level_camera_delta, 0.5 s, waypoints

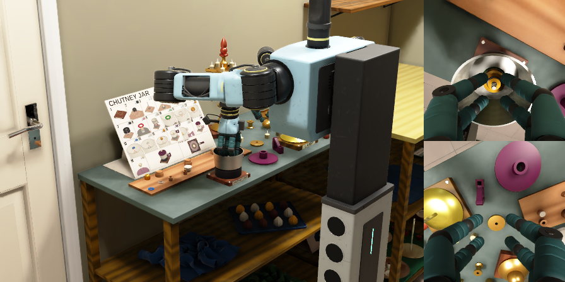R 189 758 2196, 0 100 0, -91 0 -41, 30, tips 18 -23 131, 19 23 131, -19 23 131, -19 -23 131. L 51 803 1942, -1 100 0, 30 0 95, 16, tips 18 16 131, 19 -16 131, -19 -16 131, -19 16 131. Base. Camera 887, 0 36 93, 100 1 0

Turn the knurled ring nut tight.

R500500500500500500499i500500500m500500500r500501500 L498500503501343500501t500500500i500500500m500501500r500500500
